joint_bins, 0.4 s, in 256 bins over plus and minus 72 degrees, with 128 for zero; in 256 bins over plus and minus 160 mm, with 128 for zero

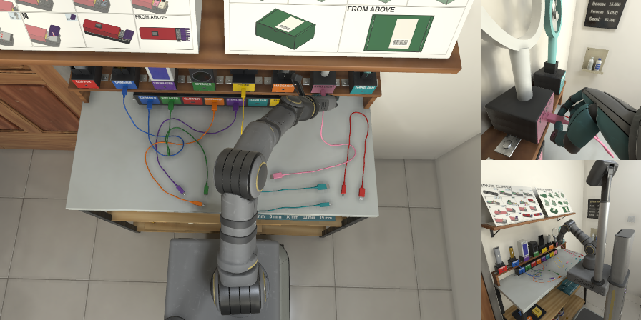R joints -4 46 -26 93 110 -20 -16, 600 -237 127, 61 -8 -79, -12 -99 1, 2, tips 12 28 90, 16 48 93, 6 37 53. Torso joints 578. Base. Camera 86 -4 1145, 29 1 -96, 2 -100 0

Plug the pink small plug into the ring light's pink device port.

128 128 128 129 128 128 128 0 127 122 134 126 133 133 128 128 128 128 128 128 128
